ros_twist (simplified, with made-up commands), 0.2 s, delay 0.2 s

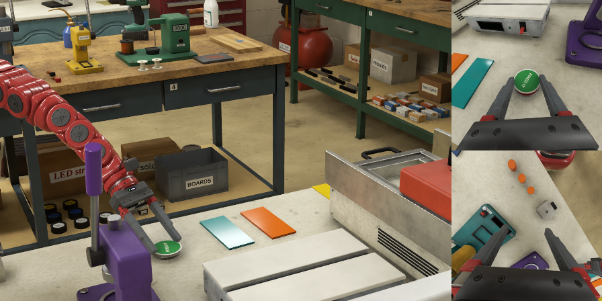R 638 -232 1042, 0 0 -100, 0 100 0, 80. L 899 36 905, 74 -33 -58, -41 -91 -1, 54. Camera 1478 -1126 1607, -33 87 -36, 94 35 -2

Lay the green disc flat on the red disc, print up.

right_twist: {linear: {x: 0.000, y: 0.000, z: 0.000}, angular: {x: 0.00, y: 0.00, z: 0.00}}
right_gripper: {position: 0.080}
left_twist: {linear: {x: 0.000, y: -0.001, z: 0.000}, angular: {x: 0.00, y: 0.00, z: 0.00}}
left_gripper: {position: 0.074}
